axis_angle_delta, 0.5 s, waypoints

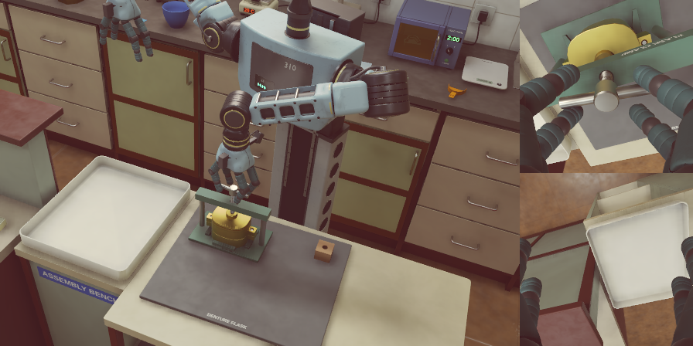R 367 -311 377, 0 0 -100, 0 100 0, 112, tips 19 -66 131, 19 66 131, -19 66 131, -19 -66 131. L 433 105 177, 0 0 -100, 6 100 0, 40, tips 19 28 131, 19 -28 131, -19 -28 131, -19 28 131. Base. Camera 1216 701 1036, -64 -43 -63, -60 80 7

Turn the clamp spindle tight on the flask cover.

right position: 0.0 0.0 0.0; rotation: -0.99 0.10 -0.03 0.1
left position: 0.0 0.0 0.0; rotation: 0.00 0.00 -1.00 53.5; gripper: 4.0; thumb: 0.0 0.0 0.0; index: 0.0 0.0 0.0; middle: 0.0 0.0 0.0; ring: 0.0 -0.1 0.0
